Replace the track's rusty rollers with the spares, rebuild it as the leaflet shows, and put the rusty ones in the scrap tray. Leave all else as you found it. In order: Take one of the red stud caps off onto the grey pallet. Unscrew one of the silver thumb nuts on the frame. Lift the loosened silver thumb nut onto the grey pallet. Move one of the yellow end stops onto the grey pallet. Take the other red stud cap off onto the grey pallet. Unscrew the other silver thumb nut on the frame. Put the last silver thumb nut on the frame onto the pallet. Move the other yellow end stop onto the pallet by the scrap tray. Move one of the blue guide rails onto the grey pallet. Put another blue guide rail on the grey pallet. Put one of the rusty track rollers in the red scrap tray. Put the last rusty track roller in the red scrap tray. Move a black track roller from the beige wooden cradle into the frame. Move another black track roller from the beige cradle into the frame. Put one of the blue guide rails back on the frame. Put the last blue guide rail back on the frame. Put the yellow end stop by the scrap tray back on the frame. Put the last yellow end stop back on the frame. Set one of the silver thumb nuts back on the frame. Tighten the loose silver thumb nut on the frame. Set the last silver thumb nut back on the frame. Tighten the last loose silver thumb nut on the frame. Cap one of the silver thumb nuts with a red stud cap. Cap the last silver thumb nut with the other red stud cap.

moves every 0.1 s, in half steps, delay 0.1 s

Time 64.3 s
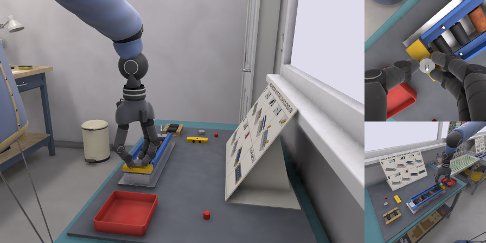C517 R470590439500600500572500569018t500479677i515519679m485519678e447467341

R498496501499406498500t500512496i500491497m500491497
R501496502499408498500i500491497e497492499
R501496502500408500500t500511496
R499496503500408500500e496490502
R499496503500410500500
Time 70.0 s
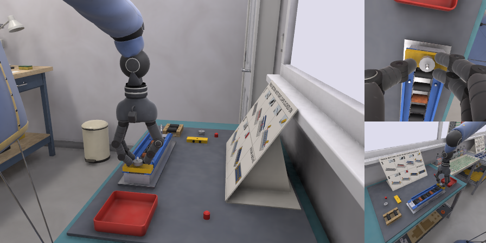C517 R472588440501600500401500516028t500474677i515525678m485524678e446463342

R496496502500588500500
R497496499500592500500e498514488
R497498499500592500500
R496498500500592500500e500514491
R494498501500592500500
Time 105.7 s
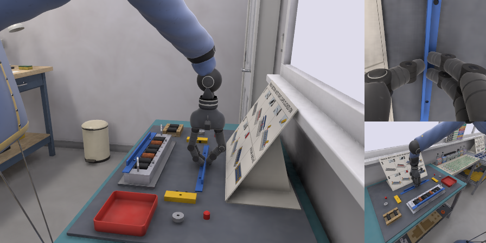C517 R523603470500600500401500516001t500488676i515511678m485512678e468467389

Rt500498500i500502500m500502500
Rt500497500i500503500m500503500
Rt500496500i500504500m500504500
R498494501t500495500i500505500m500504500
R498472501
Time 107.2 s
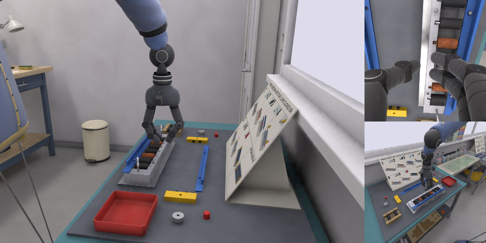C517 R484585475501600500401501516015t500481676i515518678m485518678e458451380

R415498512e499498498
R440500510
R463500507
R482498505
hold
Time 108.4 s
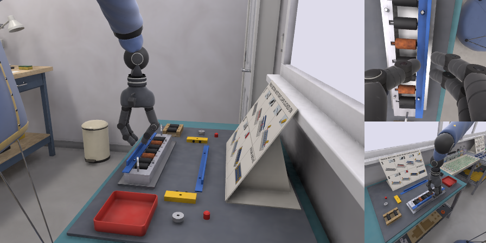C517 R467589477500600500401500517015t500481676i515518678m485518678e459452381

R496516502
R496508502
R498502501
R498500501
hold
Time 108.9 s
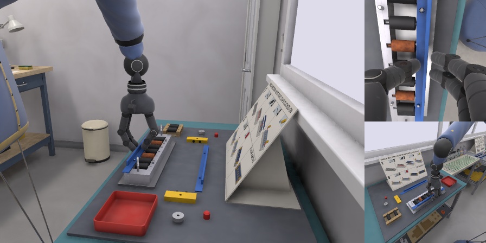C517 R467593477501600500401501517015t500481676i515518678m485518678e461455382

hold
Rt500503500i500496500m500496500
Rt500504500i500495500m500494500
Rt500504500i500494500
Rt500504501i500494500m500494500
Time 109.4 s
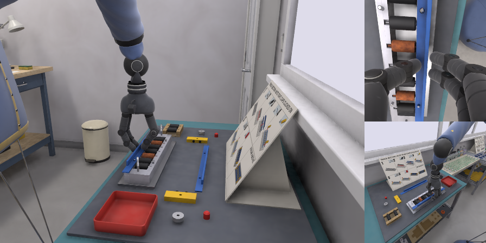C517 R467593477501600500401501517010t500483676i515516678m485515678e461455382

Rt500504501i500494500m500494500
Rt500505500i500499499m500499499
Rt500503498i500497498m500496498
Rt500509495i500492496m500492496
R498494501t500513493i500487495m500487495
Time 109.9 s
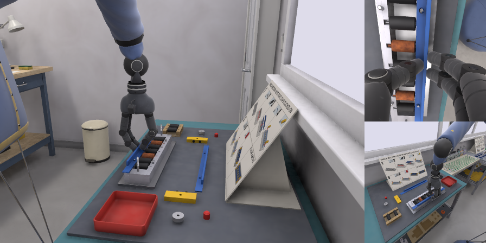C517 R467593477501600500401501517003t500487677i515512678m485512679e461455382

R498472501t500515493i500487495m500487495e489482497
R503446501e479466491
R522424499e473460483
R545418494m500488495e471462480
R573434488e478474485
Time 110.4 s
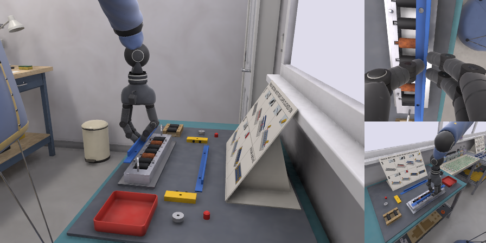C517 R469583476501600500401501517001t500488676i515511678m485511678e457449380

R593462483e494494494
R603490485e507510505
R602514486e517522511
R592540484e527538515
R576564486e532548517
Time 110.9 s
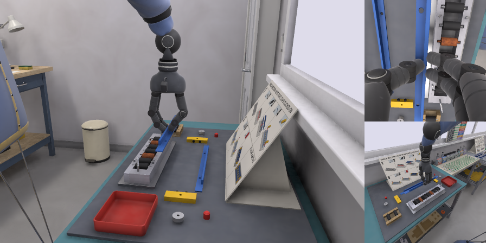C517 R494576472500600500401500517001t500488676i515511678m485511678e456447379

R553584492e535558515
R530592497e534562513
R511580499e527554508
R500564500e521544505
R496538502
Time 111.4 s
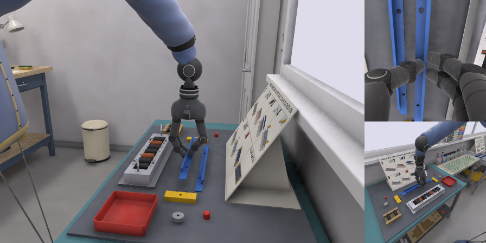C517 R508597470500600499401500517001t500488676i515511678m485511678e464460383

R496520502
R496508502
hold
R499498503500498500500
R499498503
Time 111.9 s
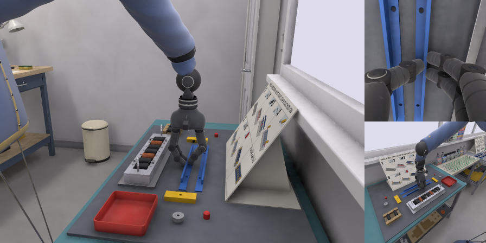C517 R507603470501600500401501517001t500488676i515511678m485511678e465464384

hold
Rt500511495i500491496m500491496
Rt500504499i500497499m500497499
Rt500499500i500501500m500501500
Rt500498500i500502500m500502500
Rt500497500i500503500m500503500
Rt500496500i500504500m500504500
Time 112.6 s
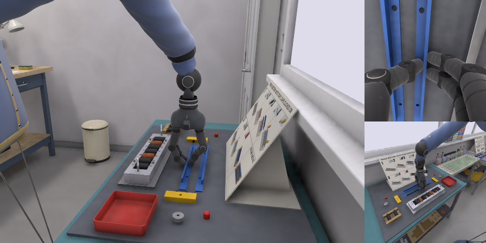C517 R508603470500600500401501516004t500486677i515512678m485512678e465464384

Rt500494500i500505500m500505500
Rt500494500
R498496501t500497500
R498482501t500500501
R496466502t500501500
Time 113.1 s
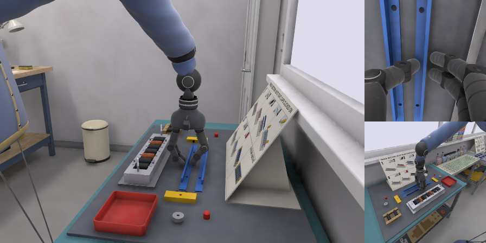C517 R508603470500600500401500516016t500479676i515517678m485517678e465464384

R496446502
R498434501
R498434501e483464498
R497446504e486470503
R499466503
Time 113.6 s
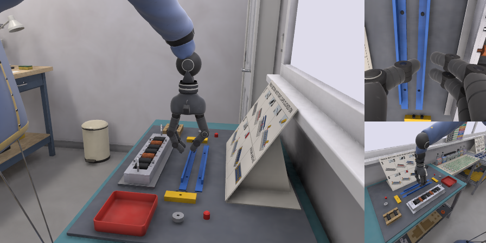C517 R507590470501600500401501516015t500480676i515518678m485518678e461456382

hold
R498498501
hold
Rm500501500
Rt500491504i500509503m500509503
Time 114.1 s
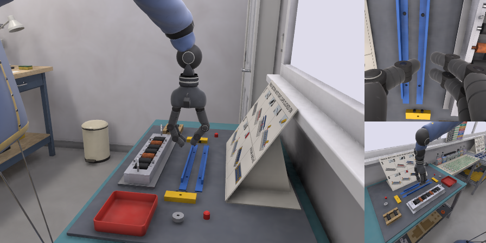C517 R507586470500600500401500516015t500480676i515518678m485518678e460454382

Rt500469508i500531507m500531507
Rt500447505i500550504m500549504
Rt500440497i500561497m500561497
Ri500546493m500546493
Rt500476493
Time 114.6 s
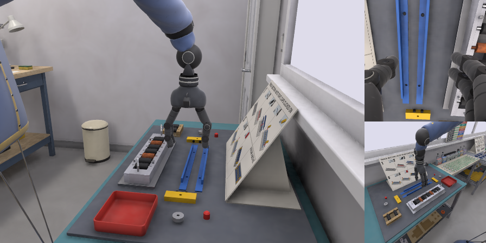C517 R507586470500600500401500516110t500432683i515564684m485563684e460454382

Rt500489496i500510497
hold
R497496504t500502500i500497500m500497500
R484496516t500513500i500488500m500488500
R465494533m500488500
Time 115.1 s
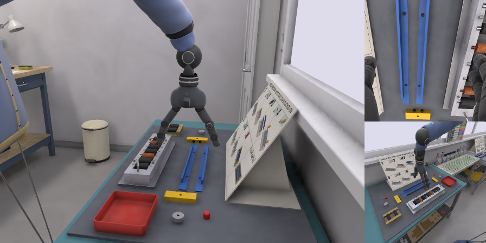C517 R507586470500600500401500516153t500407677i515590678m485589678e460454382

R445494550500498500500t500511499i500490499m500489499
R433496561500496500500t500508499i500489499m500490499
R429498566t500507500i500489500m500489500e510496543
R429498566500498500500t500506500i500488500m500488500e508494544
R437498560500496500500t500506500i500487500m500487500e508500539
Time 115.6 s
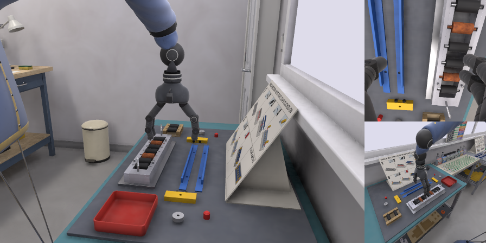C517 R493585483501600500401501515123t500425676i515570678m485570678e461452390

R449498548t500507500i500488500m500488500e508504532
R464498534t500508500i500488500m500488500e507504521
R478498521501500502500t500509500i500488500m500488500e505504513
R488498511t500509500i500488496m500488495
Rt500510500i500488491m500488490
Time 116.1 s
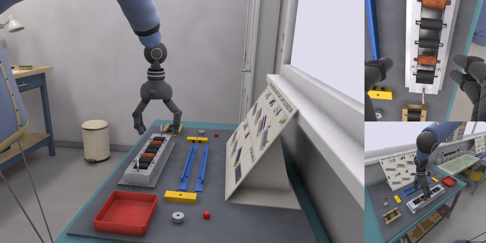C517 R481585494501600499401501513094t500436677i515553678m485552678e463451398

Rt500510500i500487485m500487483
Rt500510500i500488486m500488487
Rt500511494i500496492m500496492
Rt500512489i500497496m500497498
Rt500512485i500498499
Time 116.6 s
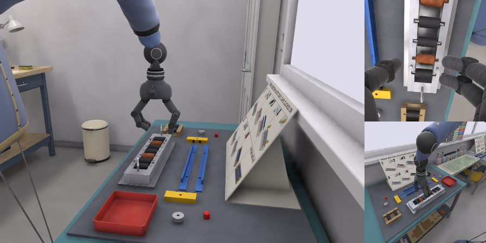C517 R480585495500600500401500513060t500451676i515533661m485533661e463451398

Rt500511488i500500499
Rt500506499i500497499m500496499
Rt500498502i500499500m500499500
Rt500500497i500499500
R498500501t500502495m500501500
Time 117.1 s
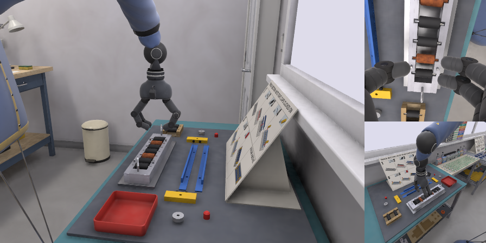C517 R480585495500600500401500513044t500465664i515532660m485530660e463451398

R498518501t500502497i500498499m500499499
R497542504t500499500i500499500m500501500
R497554504t500501499i500500501
R499550503i500501500
R498536501
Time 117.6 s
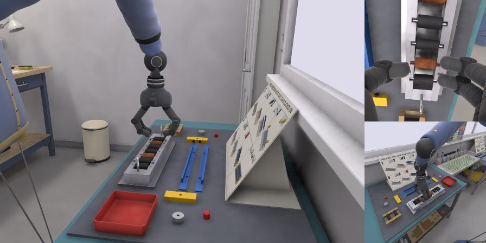C517 R480593495500600499401500513043t500465659i515531660m485531660e465457400

R498520501t500501500
R496506502e502504504
R496500502
hold
hold
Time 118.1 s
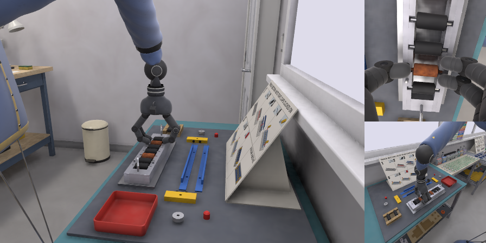C517 R480599495500600500401501513042t500467659i515532660m485531660e467460401

Rt500505500i500494500m500495500
Ri500490500
Rt500505500i500495500m500495500
Rt500503500i500495500m500495500
Rt500502500i500497500m500495500
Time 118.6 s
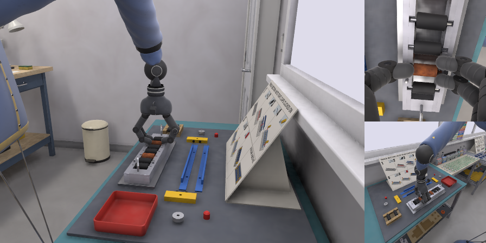C517 R480599495500600500401500513032t500472659i515525660m485527660e467460401

Rt500499499i500499500m500499499
Rt500502498i500498499m500497498
Rt500505497i500497498m500495497
Rt500506497i500496498
R498498501t500507497i500495499m500493498
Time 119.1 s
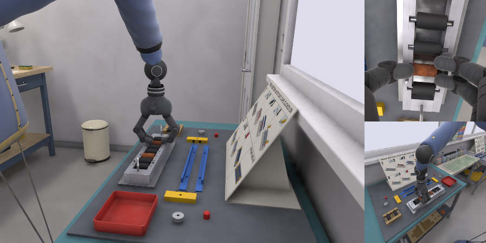C517 R480599495500600500401500513030t500472658i515521659m485526660e467460401

R498494501m500492498
R498474501t500507498
R497450499t500507498i500498500m500490497
R496434480500506500500i500498500m500489496
R492430456500512500500e469460448
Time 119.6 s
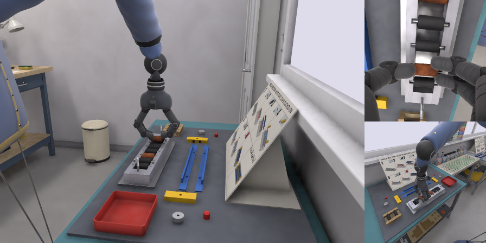C517 R480592494501600500401501513026t500474658i515516658m485527661e465457399

R489448426500518500500t500507497i500498500m500488495
R489470406498522501500
R488488395498524501500e470502400
R486496396498526501500i500501500m500489496e467504397
R486498396498526501500t500506498e463510399
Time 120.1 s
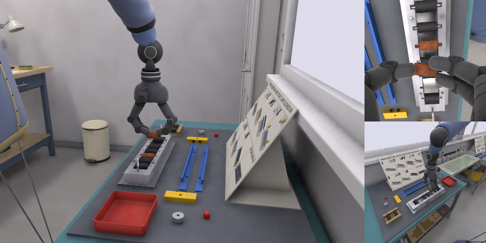C517 R478583470501600500405501532025t500474659i515514658m485527661e457451377

R487498393498528501500t500505498m500490496e459512399
R485498394498530501500i500501501e455514401
R486498396498528501500i500501501e451516402
R487498398498528501500t500504498m500491497e446518406
R488496395498530501500i500501500e440518407
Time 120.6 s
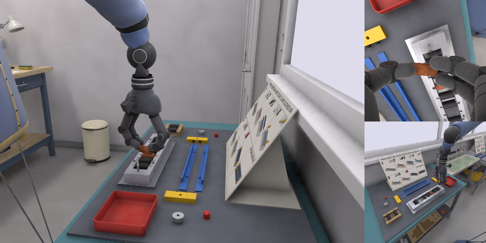C517 R475583441500600500417500556026t500473659i515516659m485527661e445454349

R485498394497528499500e438522408
R486500396497526499500i500501500e438528411
R487512398498524501500m500492496e439534417
R487524405498522501500e444540426
R491538430497518499500e464542447
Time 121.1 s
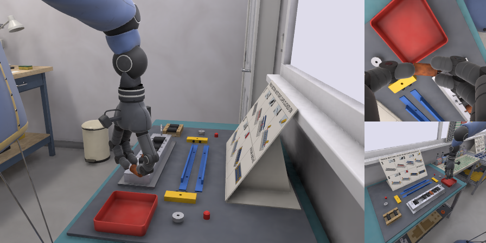C517 R472585411500600501434500575027t500473659i515517659m485526662e427460323

R494546455497512499500e484540467
R497538479497508499500e499530485
R496526493t500505498e502516495
R497510499500502500500m500491496
R496500502
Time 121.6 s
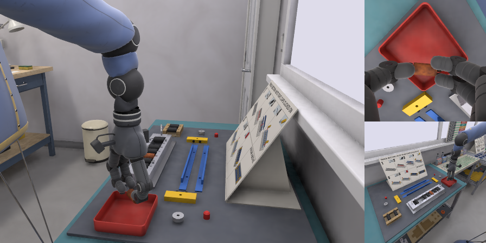C517 R471595402500600500441500581027t500473659i515517659m485526661e423468315

hold
hold
R499496503
hold
R499496503
R499496503
R499496503
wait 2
R499512498
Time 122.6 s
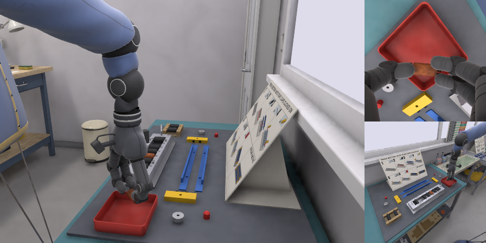C517 R472595402500600500442500581027t500473660i515517659m485526661e423469315

R502526495
R501532497e510538492
R500532500e510548490
R498524501499500498500e507538492
R498512501e502520495
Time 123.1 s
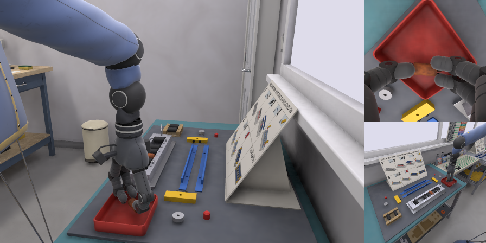C517 R472602401500600500442500581027t500473660i515517659m485526661e425475314

Re500512496
hold
Ri500499500
Rt500506497
R496498502t500505498m500493498
